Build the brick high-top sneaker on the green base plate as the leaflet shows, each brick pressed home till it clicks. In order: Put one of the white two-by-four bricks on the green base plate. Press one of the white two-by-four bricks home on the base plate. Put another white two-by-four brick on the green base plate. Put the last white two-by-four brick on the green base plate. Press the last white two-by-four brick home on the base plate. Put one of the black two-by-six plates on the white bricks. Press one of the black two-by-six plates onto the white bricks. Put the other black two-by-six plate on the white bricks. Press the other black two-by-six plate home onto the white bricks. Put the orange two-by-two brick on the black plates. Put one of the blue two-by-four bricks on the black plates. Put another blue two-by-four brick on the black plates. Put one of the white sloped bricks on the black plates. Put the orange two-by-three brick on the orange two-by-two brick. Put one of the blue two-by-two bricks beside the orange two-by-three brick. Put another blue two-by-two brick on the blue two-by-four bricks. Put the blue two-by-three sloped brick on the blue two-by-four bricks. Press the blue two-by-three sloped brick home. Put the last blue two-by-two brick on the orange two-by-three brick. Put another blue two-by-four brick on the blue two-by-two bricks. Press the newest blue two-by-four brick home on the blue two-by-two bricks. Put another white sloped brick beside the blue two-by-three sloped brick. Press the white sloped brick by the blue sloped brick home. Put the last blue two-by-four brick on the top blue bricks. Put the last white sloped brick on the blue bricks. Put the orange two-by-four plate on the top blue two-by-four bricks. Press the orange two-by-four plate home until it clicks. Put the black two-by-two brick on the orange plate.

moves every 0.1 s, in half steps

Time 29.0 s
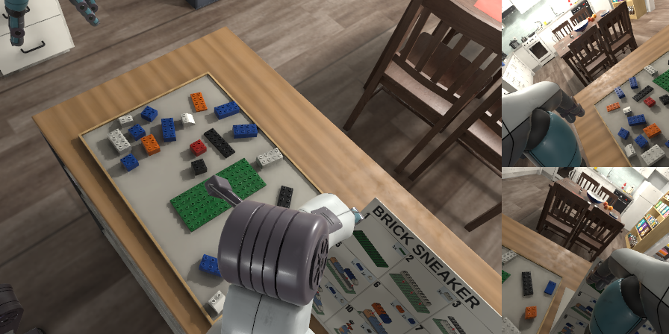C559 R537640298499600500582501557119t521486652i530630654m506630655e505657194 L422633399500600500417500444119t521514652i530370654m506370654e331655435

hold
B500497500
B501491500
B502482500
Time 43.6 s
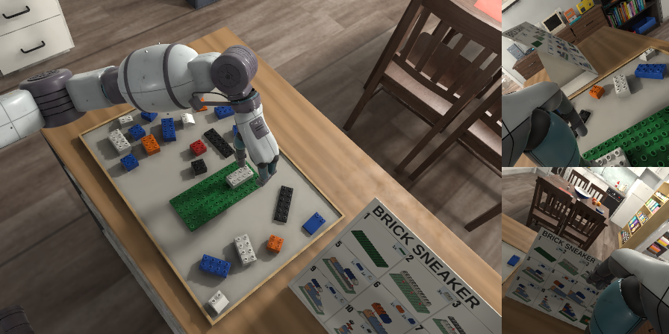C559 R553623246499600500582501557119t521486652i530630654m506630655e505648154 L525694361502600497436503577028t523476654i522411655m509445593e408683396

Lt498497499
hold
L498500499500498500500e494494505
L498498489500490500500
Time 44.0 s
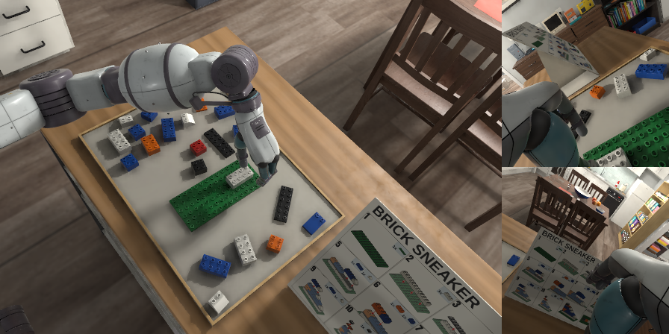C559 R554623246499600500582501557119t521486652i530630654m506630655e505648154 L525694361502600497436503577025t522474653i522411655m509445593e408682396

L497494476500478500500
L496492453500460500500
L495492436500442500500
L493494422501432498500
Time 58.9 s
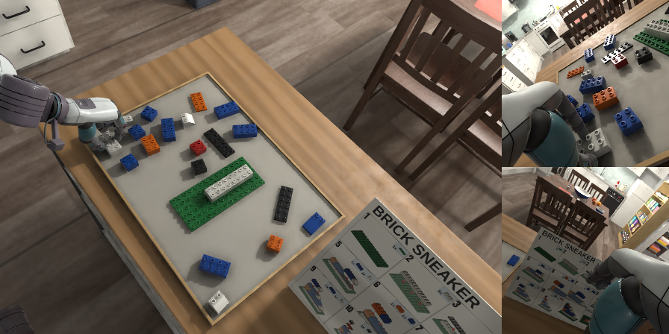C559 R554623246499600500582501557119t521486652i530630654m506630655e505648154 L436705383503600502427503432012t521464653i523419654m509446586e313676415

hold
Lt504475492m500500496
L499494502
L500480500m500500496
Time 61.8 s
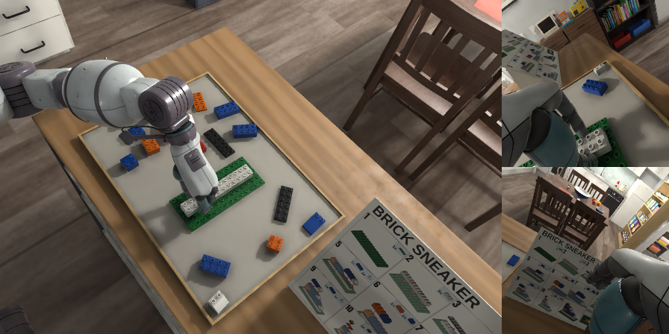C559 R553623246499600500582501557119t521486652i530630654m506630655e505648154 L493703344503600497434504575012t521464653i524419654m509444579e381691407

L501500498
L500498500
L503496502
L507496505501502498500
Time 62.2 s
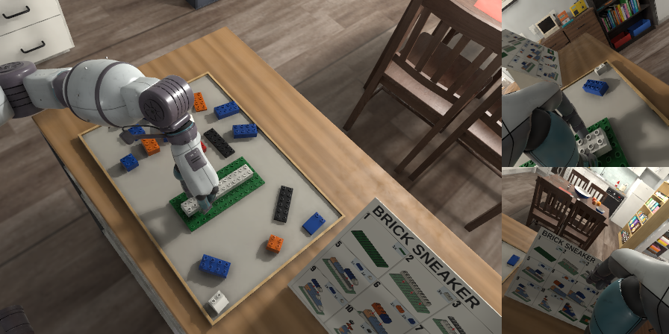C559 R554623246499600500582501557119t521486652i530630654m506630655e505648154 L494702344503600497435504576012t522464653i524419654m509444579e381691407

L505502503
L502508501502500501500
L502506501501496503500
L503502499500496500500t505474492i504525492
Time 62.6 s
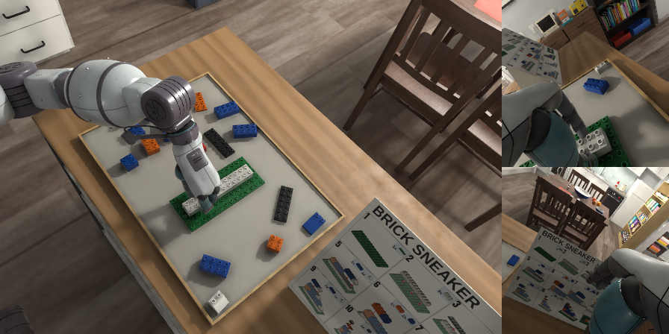C559 R554623246499600500582501557119t521486652i530630654m506630655e505648154 L494703344502600498434503575012t521464653i524419654m509444579e382691407

L500504500500502500500
L498504503500508500500e499496502
L499510502500504500500e496498502
L498518499500498500500
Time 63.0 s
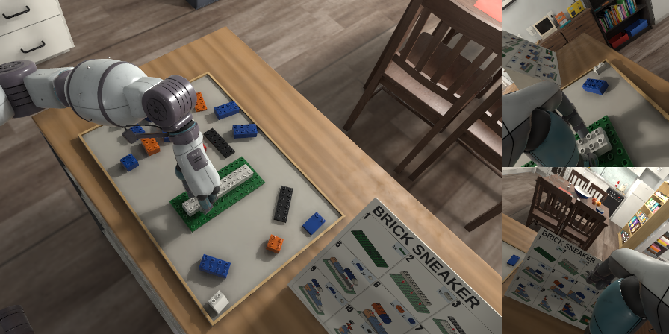C559 R554623246499600500582501557119t521486652i530630654m506630655e505648154 L494703345503600497436504577012t522464653i524419655m509444579e382690407

L497524501
L499528502
L500528500t502475492i503526491
L502528497
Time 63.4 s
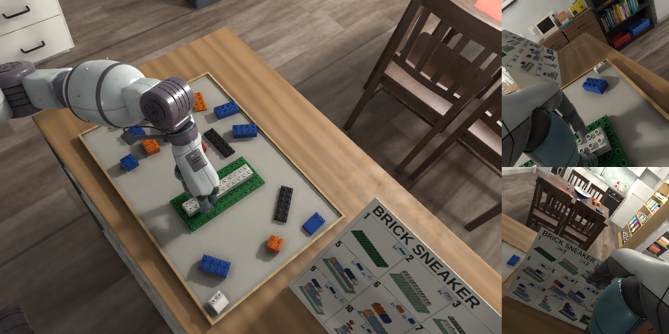C559 R553623246499600500582501557119t521486652i530630654m506630655e505648154 L494704344503600497435504576012t521464653i523419654m509444579e381691407

hold
L502528501
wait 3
L502522501t502481495i503519495
L502516501t501493499i501507499
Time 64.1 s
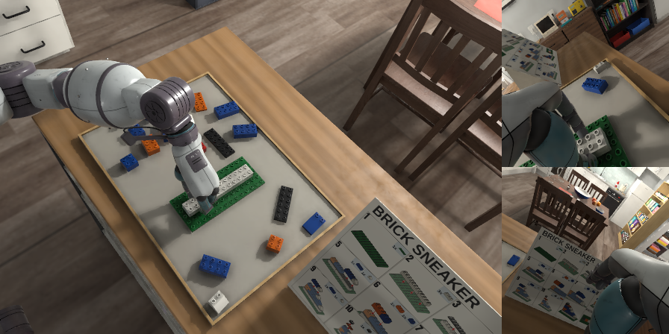C559 R553623246499600500582501557119t521486652i530630654m506630655e505648154 L494704344503600498435504576012t521464653i523419654m509444579e382691407

L502510501t500501500i500499500
L502508501
L502504501t500501500
L500496500t500501500i500500499
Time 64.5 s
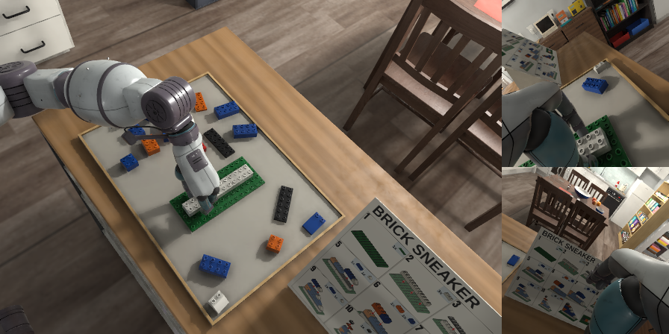C559 R554623246499600500582501557119t521486652i530630654m506630655e505648154 L494704344502600498435503576015t521466653i523417655m509444579e382691407

L500474500t500503500i500498500
L503454495t500503500i499497500
L519464476t500503500m500500501
L530488460m500501506
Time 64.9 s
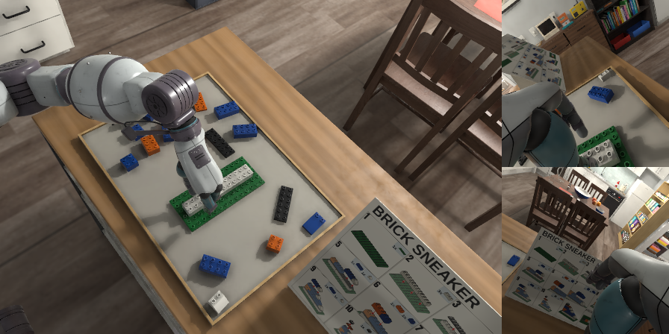C559 R553623246499600500582501557119t521486652i530630654m506630655e505648154 L496697341502600497435504576020t521469653i522414654m509444579e385688407

L524506468i500499500m500500507
L511512488t501501500m500500507
L500514500m500499505
L499516502m500500503
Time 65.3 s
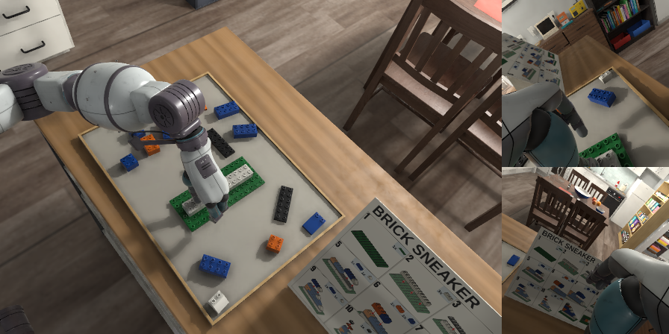C559 R554623246499600500582501557119t521486652i530630654m506630655e505648154 L499699338502600497435504576021t521470653i522413654m509444588e389689405

L500518500m500500503e493502503
L500520500t500502501
L500526500m500500502
L502530501m500500502
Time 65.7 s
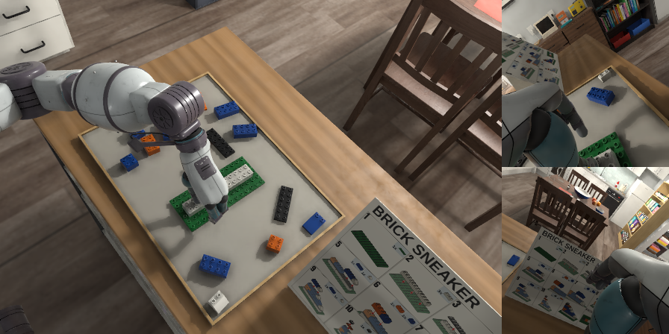C559 R553623246499600500582501557119t521486652i530630654m506630655e505648154 L498700338502600498435503576020t520470652i522413654m509445590e389688405

L503534499t501503501
L504540498m500501502
L502540501
L498540506t502503502
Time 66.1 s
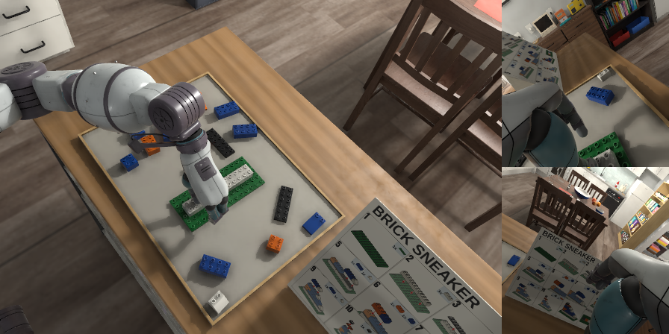C559 R553622246499600500582501557119t521486652i530630654m506630655e505648154 L498700338501600500435501576020t520469652i522413654m509445592e390688405

L501540506
L504538501t503505502
L504528498t502507502
L503516499
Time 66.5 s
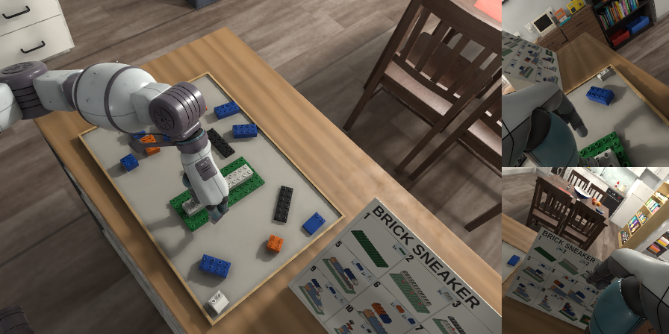C559 R553623246499600500582501557119t521486652i530630654m506630655e505648154 L498700338501600500435501576020t521470653i522413654m509446592e390688405

L502502501t503507502
L499488504t502508501i499498500
L500474517t502508501
L504466527t500503500
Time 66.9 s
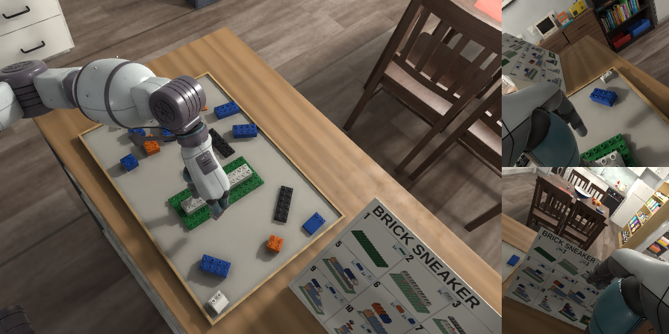C559 R554623246499600500582501557119t521486652i530630654m506630655e505648154 L499696341502600498435503576029t523478654i522411655m509446592e389687405

L504476519t499498499i500499500
Lt498496499
hold
hold
L499500502
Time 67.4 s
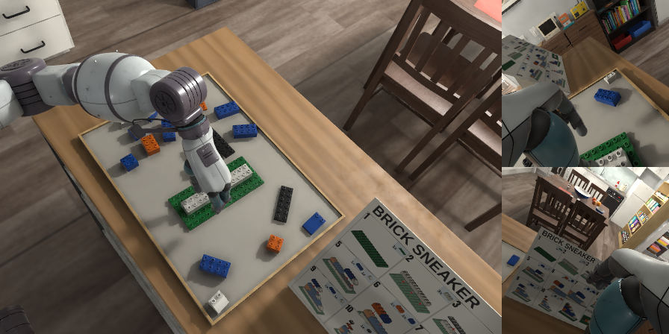C559 R554623246499600500582501557119t521486652i530630654m506630655e505648154 L499694342502600497435504576026t521474654i522411655m509446592e389686406

Lt500503500i499494501
Lt500515502i499482502
Lt500529501i499468500
Lt500533498i500468497
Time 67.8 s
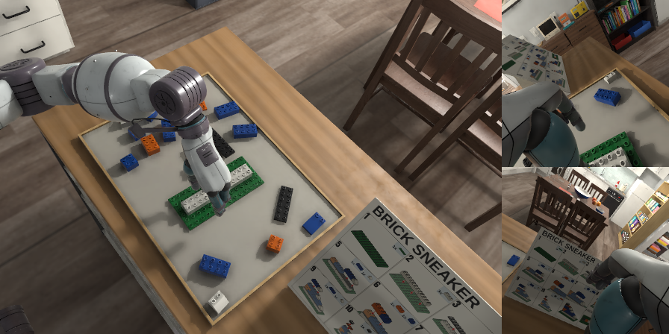C559 R554623246499600500582501557119t521486652i530630654m506630655e505648154 L499694342502600497435504576050t521489655i521392657m509446592e389686406

Lt501525496i501478496
Lt500513497
hold
hold
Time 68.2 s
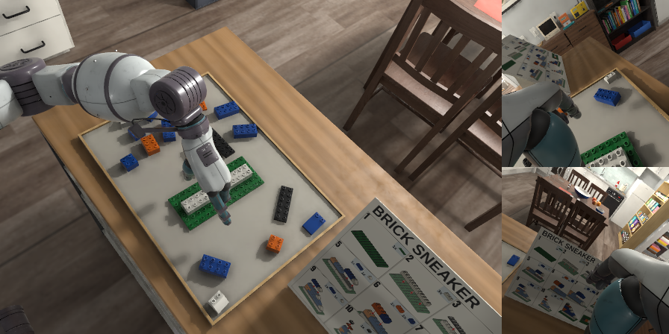C559 R554623246499600500582501557119t521486652i530630654m506630655e505648154 L499694342502600497435504576085t521513652i522371653m509446592e389686406

L509500501503496502500t500495502i499506502
L521498502505492506500t500491501i499511502
L535496505504488505500t500488501i500513501
L550494508502484501500t500488500i500512500
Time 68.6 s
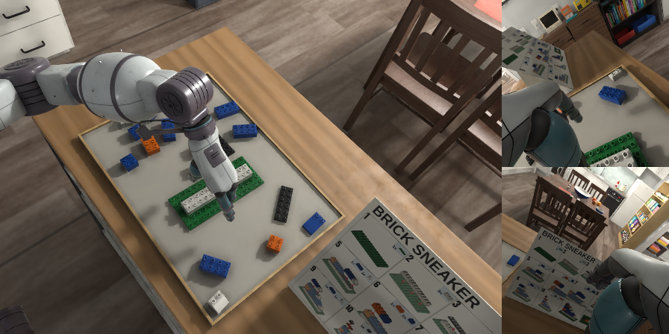C559 R554623246499600500582501557119t521486652i530630654m506630655e505648154 L503694343500600500431500573073t521507653i521382655m509446592e393684404

L560496512501478498500i500510500
L561500513501476498500i500510500e531486487
L563502514501476498500t500499498i500511495e531486487
L564504512501478498500t500495500i501511490e533490484
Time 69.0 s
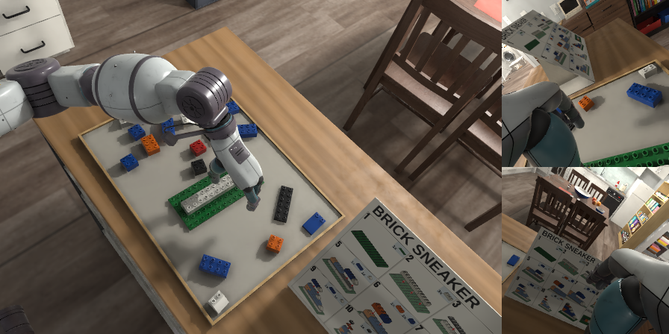C559 R554623246499600500582501557119t521486652i530630654m506630655e505648154 L516693346499600500420500560056t521497653i521396654m509446592e401681401

L564510512501478498500t500492500i502510485e532494481
L564512512501476498500t500491498i503509485e532494481
L563516511501476498500t501490492i502503492e531496480
L563520511501476498500t502489484i501503496
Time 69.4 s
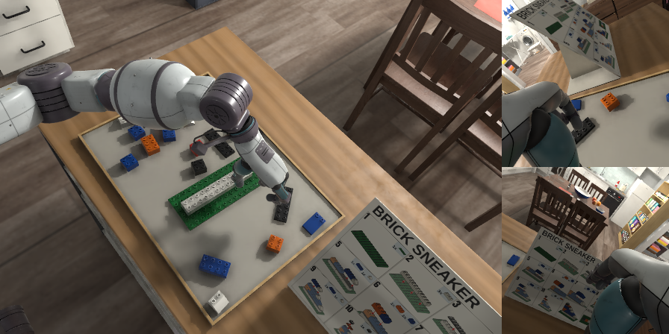C559 R554623246499600500582501557119t521486652i530630654m506630655e505648154 L530696348499600500411499546039t522487651i524408636m509446592e408680397

L561522513501478498500t502489482i500502499
L560524512501478498500t501491487
L555524511502480497500t500497501i501505499
L549524509502482497500t500501500i500501500
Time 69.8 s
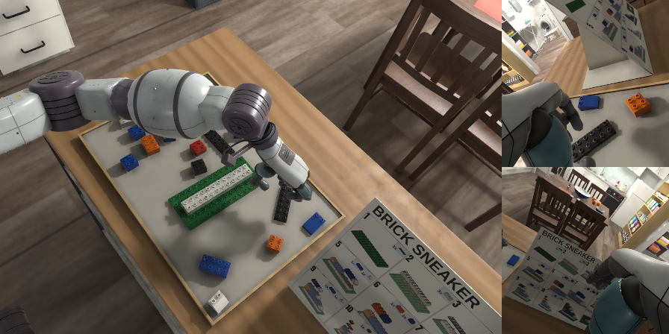C559 R554623246499600500582501557119t521486652i530630654m506630655e505648154 L542701351499600500405499532026t524475635i525411635m509446592e415680391

L537522506502486497500t500499498
L524518504501490498500t500497498i500502499m500500499
L511512502t500492498i501508497m500500496
L503506502t500500499i500499500m500500501
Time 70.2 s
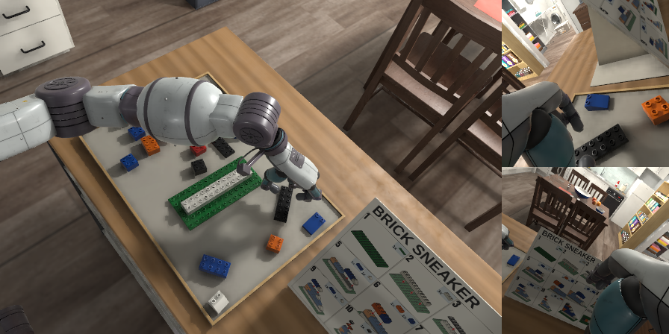C559 R554623246499600500582501557119t521486652i530630654m506630655e505648154 L548704352499600500403499525022t524472634i525414634m509445591e418680388

Lt500501499
L500502500
hold
hold
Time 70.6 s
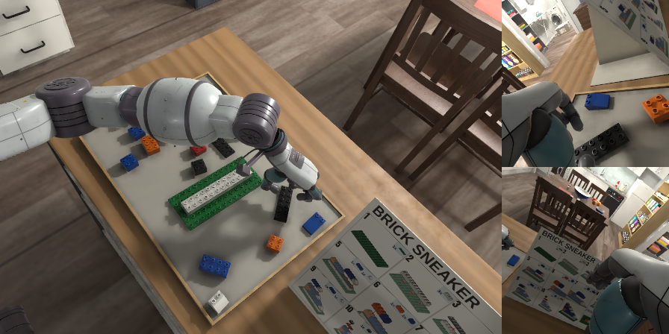C559 R554623246499600500582501557119t521486652i530630654m506630655e505648154 L548705352500600500403500525025t524473633i525411635m509446593e418681388

L495516489
L492532480
L494536484e492516502
L499526494t500498500i500501500
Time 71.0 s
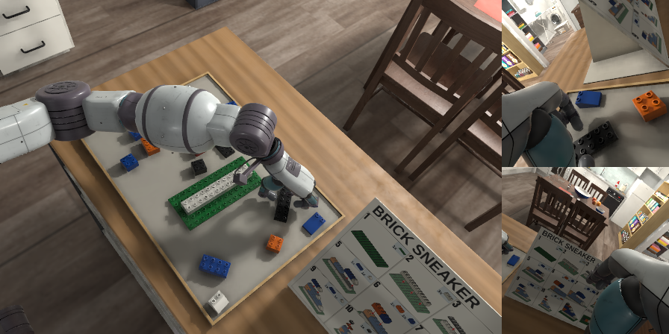C559 R554623246499600500582501557119t521486652i530630654m506630655e505648154 L547710349500600500403500525025t524473633i525411635m509446593e417684388

L500514500t500495500i500505500
hold
L500504500t500496500
Li500504501
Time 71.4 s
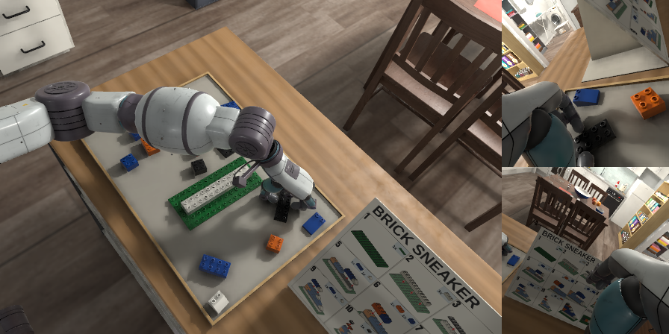C559 R554623246499600500582501557119t521486652i530630654m506630655e505648154 L547711349500600500403500525018t524469633i525415635m509446593e417684388

Li500504501
Lt500498500i500504501
Lt500497500i500505501
Lt500496500
